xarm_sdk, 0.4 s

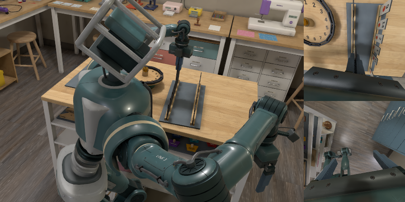R 343 -337 254, 0 0 -100, 0 -100 0, 110. L 437 413 190, 1 -1 -100, 75 -66 1, 3. Base. Camera -115 -772 835, 28 78 -55, 95 -29 7
right.set_servo_cartesian([342.5, -336.8, 253.5, -180.0, 0.0, 0.0])
right.set_gripper_position(850)
left.set_servo_cartesian([436.8, 412.5, 190.5, 179.4, 0.2, 48.7])
left.set_gripper_position(23)
base.move(0.0, 0.0, 0.0)

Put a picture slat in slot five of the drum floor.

right.set_servo_cartesian([342.6, -336.9, 253.6, -180.0, 0.0, 0.0])
left.set_servo_cartesian([415.4, 493.2, 167.6, 179.6, -0.3, 46.2])
left.set_gripper_position(0)
base.move(-0.2, 0.1, 0.0)
